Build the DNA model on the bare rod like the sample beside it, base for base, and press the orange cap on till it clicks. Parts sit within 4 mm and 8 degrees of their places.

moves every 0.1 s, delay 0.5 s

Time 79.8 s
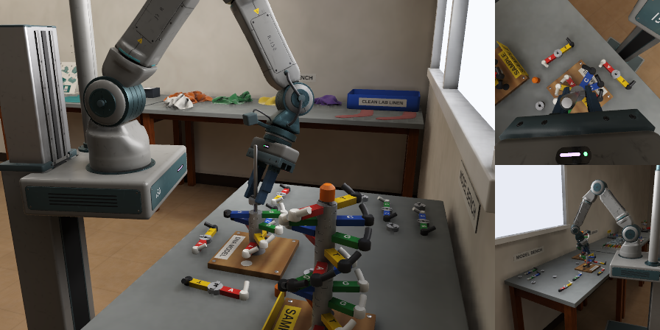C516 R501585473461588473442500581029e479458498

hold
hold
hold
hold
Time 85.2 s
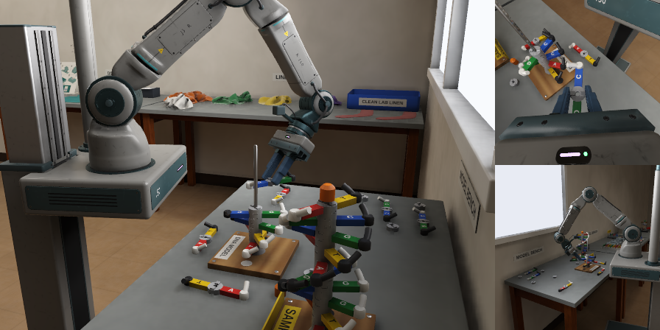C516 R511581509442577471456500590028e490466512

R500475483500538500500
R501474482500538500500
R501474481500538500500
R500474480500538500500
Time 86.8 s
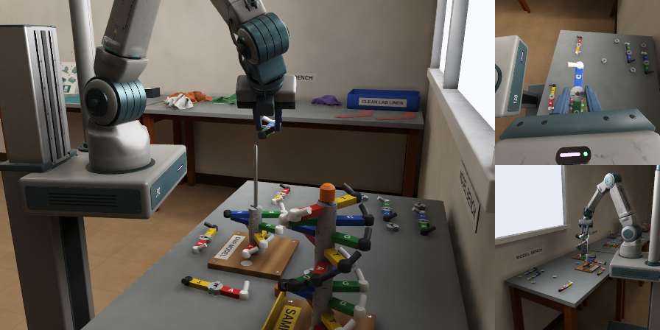C516 R509543478516576562597501474028e450443492

R497504500500509500500
hold
R500500499500501500500
hold
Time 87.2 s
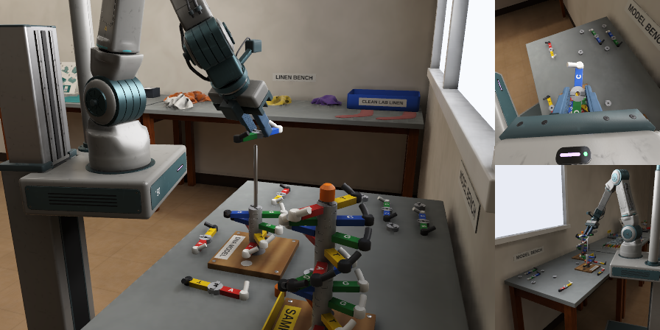C516 R505546474543576548575501433028e439439496

hold
hold
R501502502
R502504503
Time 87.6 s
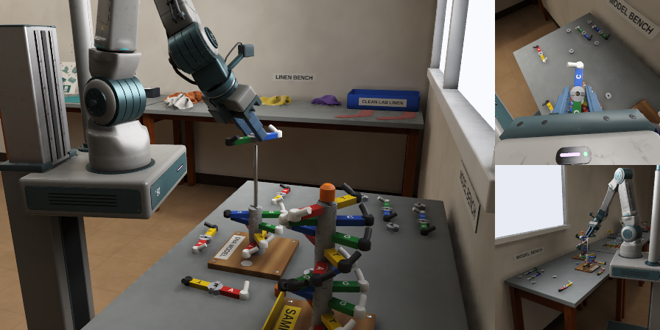C516 R504547474548576543566500425028e437439498

R502505502
R500506501
R499508500
R500510500
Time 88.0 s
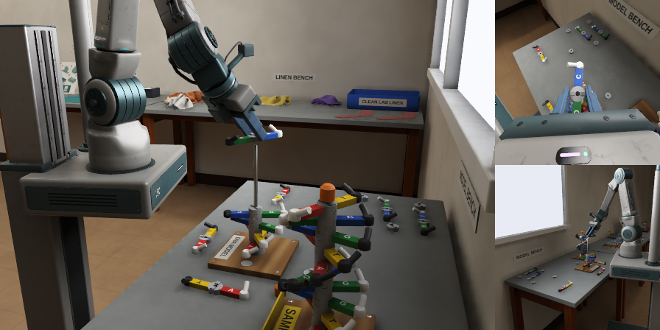C516 R504547474548576543566500425028e437439498

R501515500
R500522500
R500533500
R500542500
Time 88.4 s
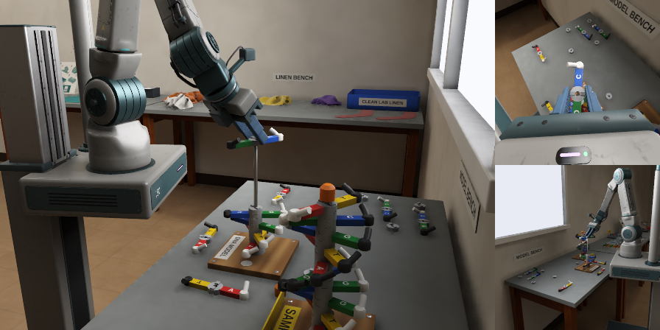C516 R504550475548576543566500425028e439439496

R500545500
R500544500
R500537500
R500530500
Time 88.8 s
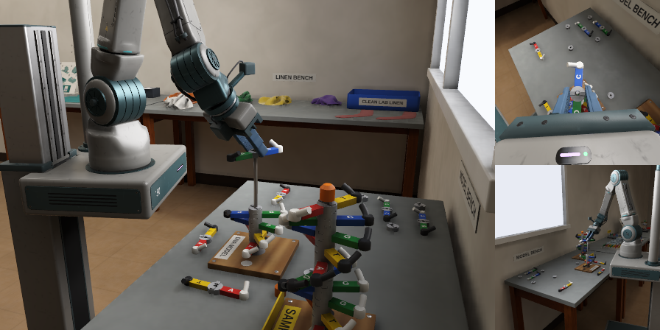C516 R504559475548576543566500425028e447442491

R500521500
R500513500
R500506500
hold
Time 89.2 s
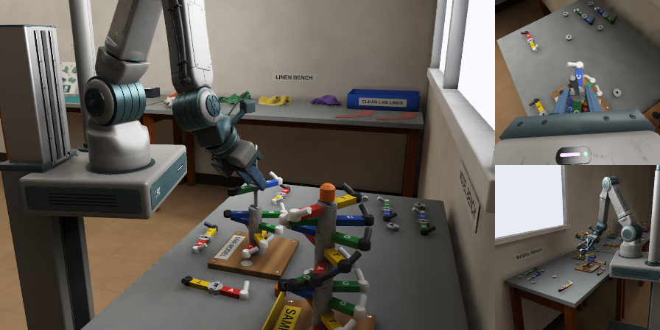C516 R504578475548576543566500425028e461451480

hold
R500500500500500500515
hold
hold
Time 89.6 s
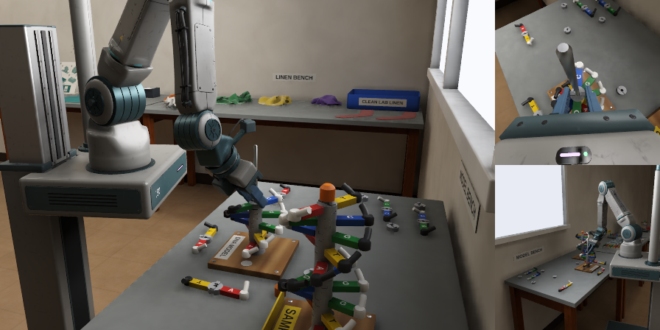C516 R504584475548577543566500425028e466455476

hold
hold
hold
R495489496
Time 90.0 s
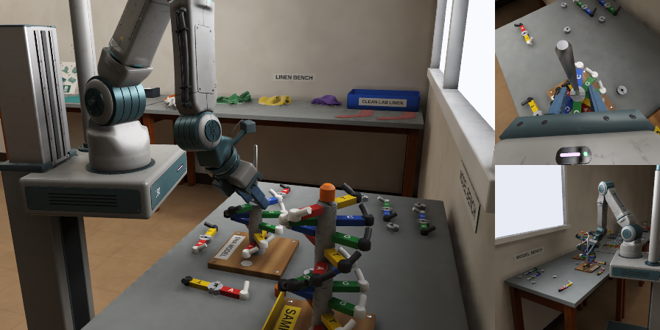C516 R504584475548577543566500425043e466455476

R490477492
R484464486500498500500
R480456482500496500500
R482450483499494501500
R489448488499492502500
R502450499499490502500
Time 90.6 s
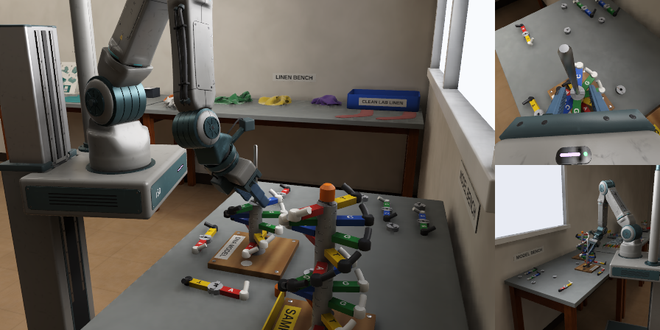C516 R502580473548577543566500425043e462452478

R514456510498490502500
R526466523498490502500
R535478533498489501500
R541495539498489501500
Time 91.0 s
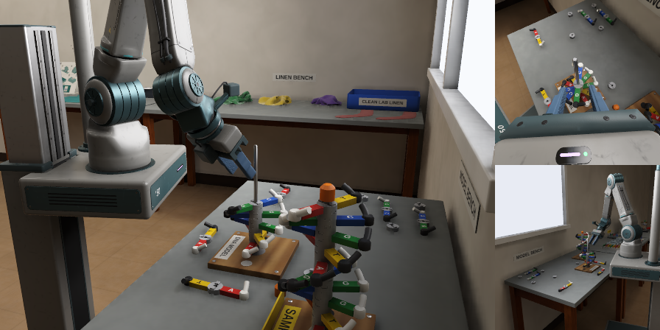C516 R495559467544577545572500431043e447443488

R542509543498490501500
R542519545499491501500
R540525545499492501500
R539529543498493500500
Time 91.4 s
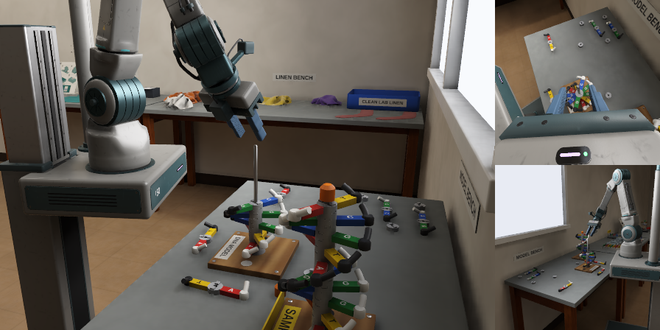C516 R505544475535580549582500442043e441440497

R538530543498493500500
R537531542498493500500
R538532542498493500500
R539531542498493500500
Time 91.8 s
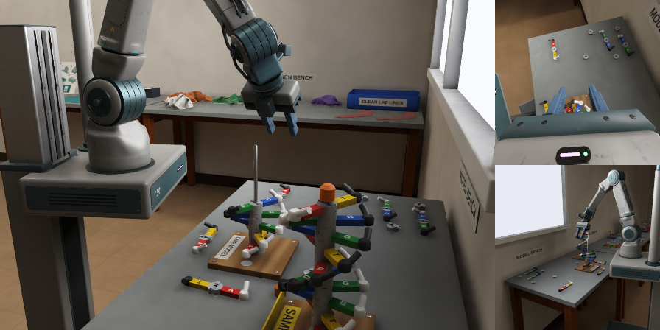C516 R522551494526582551589501455043e453443498

R539529542498493500500
R539528542498493500500
R540528542498493500500
R540529542498493500500
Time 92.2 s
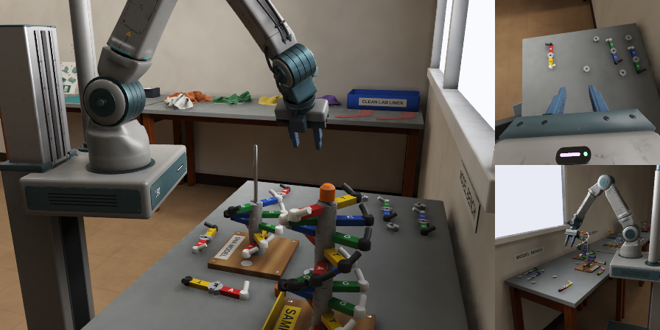C516 R538564512519584551593500465043e470450500

R540530542498493500500
R539530542498493500500
R538531541498493500500
R536531538498493500500
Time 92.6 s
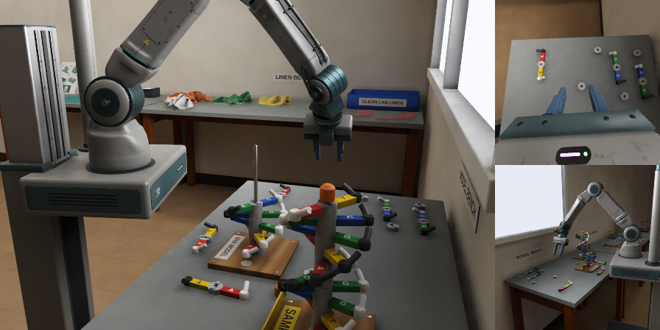C516 R555576530513585551597500475043e486463507

R532529533498494499500
R526526526499495499500
R520522519499497499500
R513517511499498500500
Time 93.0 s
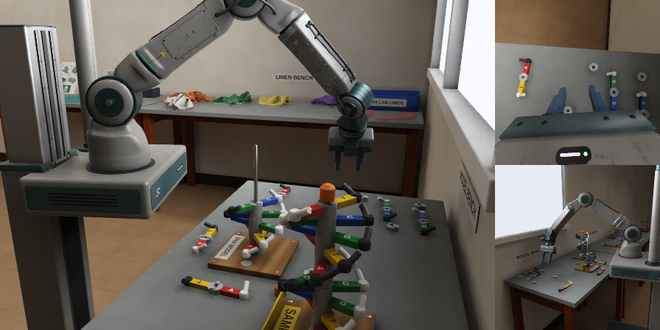C516 R572589549506587549599501486043e501480517

R507512506
hold
hold
hold
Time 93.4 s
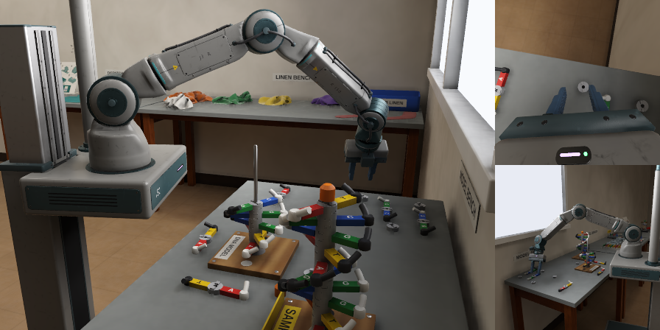C516 R583600561503588548600500494043e509498525

R500500500
hold
hold
hold
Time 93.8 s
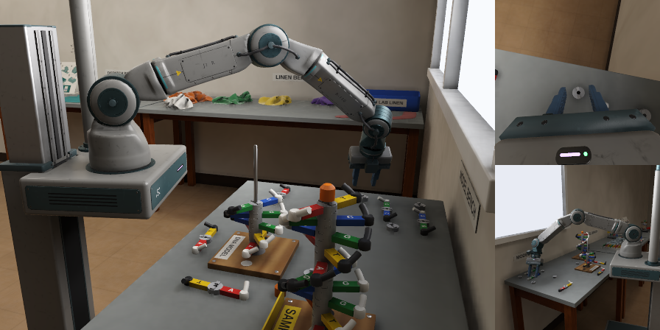C516 R584603562502588547600500495043e510503526

R500513499
R500525499
R500528500
R500520500500500499500
R499511499
hold
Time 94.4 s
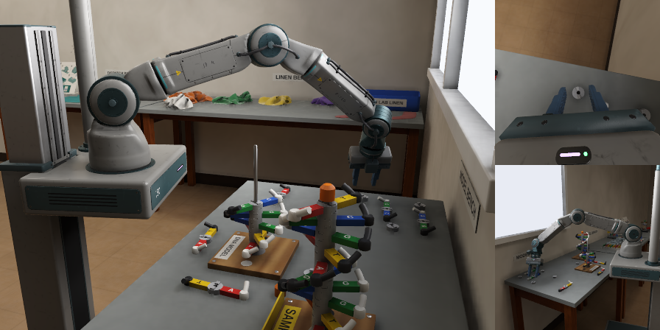C516 R585605562502588547600500494043e511504526

hold
R500500500500500500460
R500500500500500500460
R500500500500500500471
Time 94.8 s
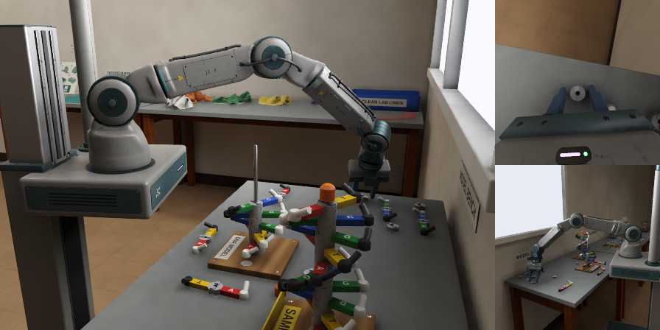C516 R584614562503588547600500494043e512510526

hold
hold
hold
hold
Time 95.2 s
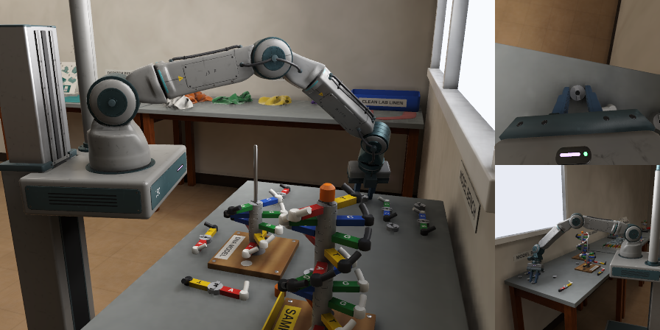C516 R584614562503588547600500494029e512510526

hold
R498488498500499500500
R495475495500498500500
R486462485500494500500
R476458474500490501500
R468457466500487501500
R463459461500485501500
R461461459500485501500
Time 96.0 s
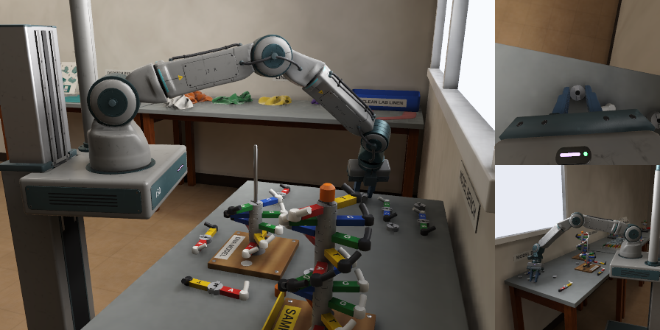C516 R584609561503588547600499496029e511505525

R460462457500484501500
R460464457500483501500
R459465456500483501500
R459466455500483501500
